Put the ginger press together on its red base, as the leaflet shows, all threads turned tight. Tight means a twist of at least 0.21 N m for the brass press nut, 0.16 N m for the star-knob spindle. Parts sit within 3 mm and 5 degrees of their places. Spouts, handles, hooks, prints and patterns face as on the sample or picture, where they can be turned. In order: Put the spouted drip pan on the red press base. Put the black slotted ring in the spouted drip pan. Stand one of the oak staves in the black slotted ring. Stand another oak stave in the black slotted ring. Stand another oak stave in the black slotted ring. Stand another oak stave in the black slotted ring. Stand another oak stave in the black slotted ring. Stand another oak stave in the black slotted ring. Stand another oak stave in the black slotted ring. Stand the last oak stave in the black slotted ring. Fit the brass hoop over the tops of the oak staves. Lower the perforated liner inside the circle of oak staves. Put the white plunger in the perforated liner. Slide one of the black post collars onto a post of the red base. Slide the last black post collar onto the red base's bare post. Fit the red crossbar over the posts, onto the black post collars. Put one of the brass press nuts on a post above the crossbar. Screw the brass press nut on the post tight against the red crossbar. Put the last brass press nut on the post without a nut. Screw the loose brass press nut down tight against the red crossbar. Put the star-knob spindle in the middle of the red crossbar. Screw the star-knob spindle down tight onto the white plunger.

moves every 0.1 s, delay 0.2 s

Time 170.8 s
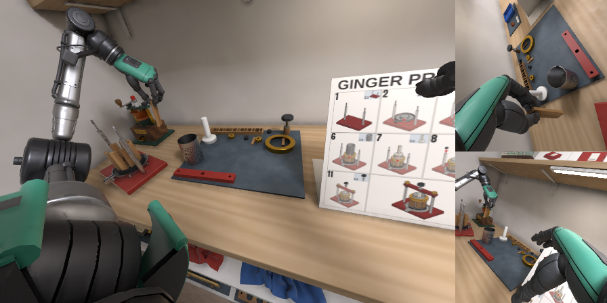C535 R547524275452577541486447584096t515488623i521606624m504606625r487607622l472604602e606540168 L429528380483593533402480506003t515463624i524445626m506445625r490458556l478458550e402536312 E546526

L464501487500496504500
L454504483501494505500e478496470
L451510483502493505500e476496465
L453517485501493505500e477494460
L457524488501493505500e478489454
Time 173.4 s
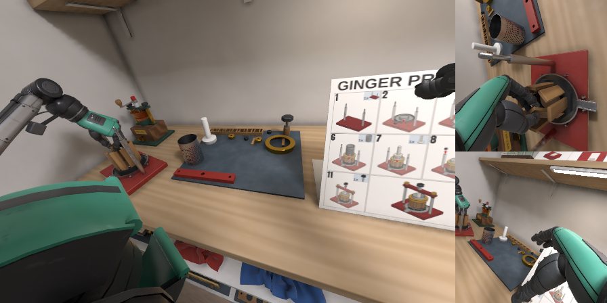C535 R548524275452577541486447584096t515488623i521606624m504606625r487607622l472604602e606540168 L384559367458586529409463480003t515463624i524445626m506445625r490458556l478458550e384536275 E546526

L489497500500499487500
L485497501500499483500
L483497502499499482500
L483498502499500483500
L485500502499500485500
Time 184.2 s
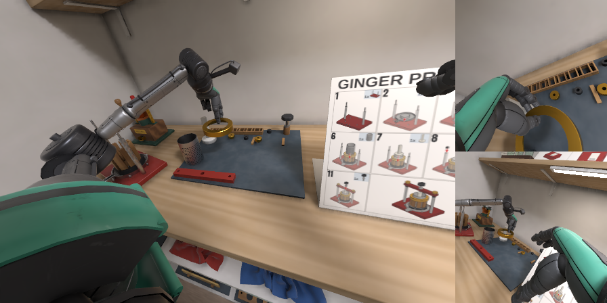C535 R547523275452577541486447584096t515488623i521606624m504606625r487607622l472604602e606540168 L476555387500600500496500400009t515468625i524444626m506444625r490458556l478458551e406533315 E546526

L446488501500503500500
L446490501500503500500
L446492502499503500500e483498474
L445494502499503501500e486501477
L445494502500503501500m500507497r499499500
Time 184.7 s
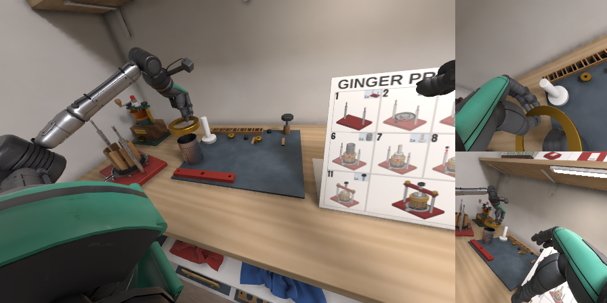C535 R547523275452577541486447584096t515488623i521606624m504606625r487607622l472604602e606540168 L448549388500600501490501400009t515468625i524444626m506444625r490458556l478458551e394529300 E546526

L446495501500503500500
L446495498500503500500
L446496496500503500500
L446497493500502501500
L448498490500502501500
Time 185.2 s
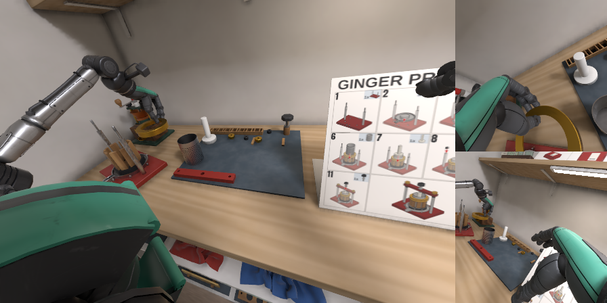C535 R547524275452577541486447584096t515488623i521606624m504606625r487607622l472604602e606540168 L418547388500600501485500401009t515468625i525444626m506444625r490457556l478458551e388530289 E546526

L451500487
L455502487499502500500
L464504489
L474506492
L486506496500500501500
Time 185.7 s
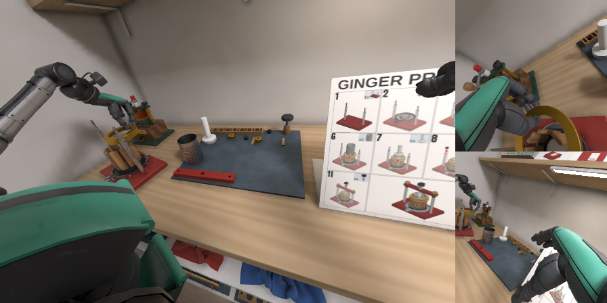C535 R547524275452577541486447584096t515488623i521606624m504606625r487607622l472604602e606540168 L392547383499600500481500402009t514468625i525444626m506443625r490457556l478458551e386531282 E546526

L494504498
L499502499
hold
hold
hold
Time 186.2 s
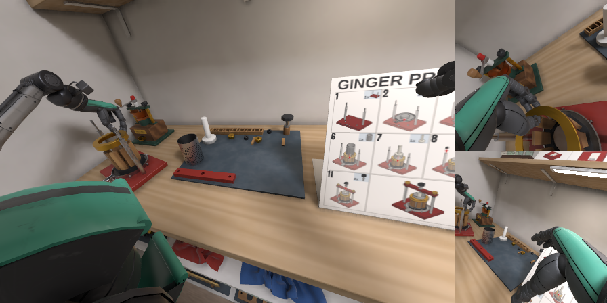C535 R547524275452577541486447584096t515488623i521606624m504606625r487607622l472604602e606540168 L387550381499600500481500402009t514468625i525444626m506443625r490457556l478458551e385532280 E546526

L500500500499501500500
L501502500t504475490
L501505501498500499500
L501506501
L501507501498500499500
L501507501498500499500
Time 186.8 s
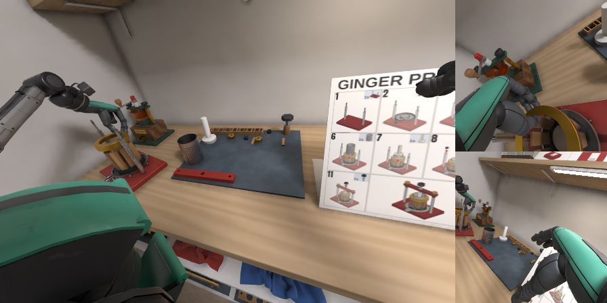C535 R547524275452577541486447584096t515488623i521606624m504606625r487607622l472604602e606540168 L387552382500600499481499402009t515467625i525444626m506443625r490457556l478458551e385532281 E546526

L500506501
L500505500
L500504499
L501504499e500505500
L500503500
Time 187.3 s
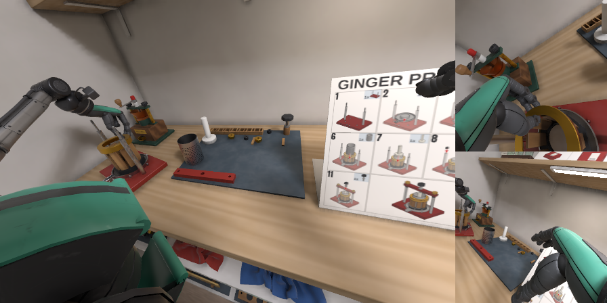C535 R547524275452577541486447584096t515488623i521606624m504606625r487607622l472604602e606540168 L387556382501600497481497402009t515467625i525444626m506443625r490457556l478458551e385533281 E546526

L500502500
hold
hold
hold
hold
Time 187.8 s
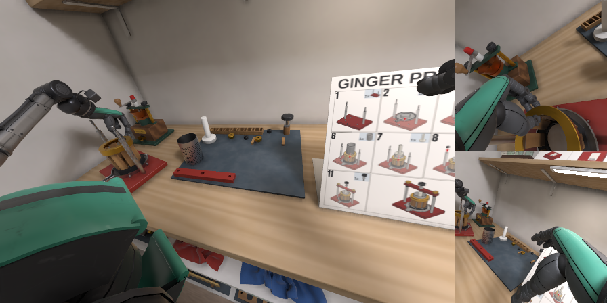C535 R547523275452577541486447584096t515488623i521606624m504606625r487607622l472604602e606540168 L387557382501600497481497402009t515467625i525444626m506443625r490457556l478458551e385534281 E546526

hold
L500501499
L500503499501500499500
L501504499
L501503499501500499500
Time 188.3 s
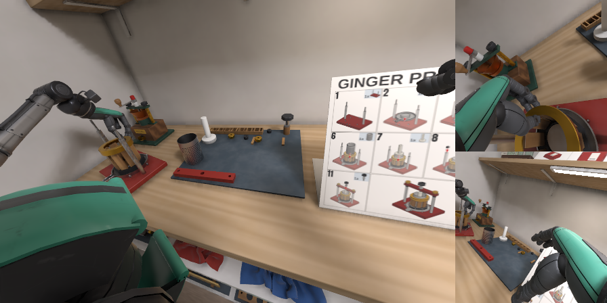C535 R547523275452577541486447584096t515488623i521606624m504606625r487607622l472604602e606540168 L387558382501600498481498402009t515467625i525444626m506443625r490457556l478458551e385534280 E546526

L501502499501500500500t504481494i497510497m500505498
L500501499501500500500t501493498i499503499m500502499
Lt500501500i500499500m500499500
Lt500501500m500499500
Lt500502500i500499500m500498500
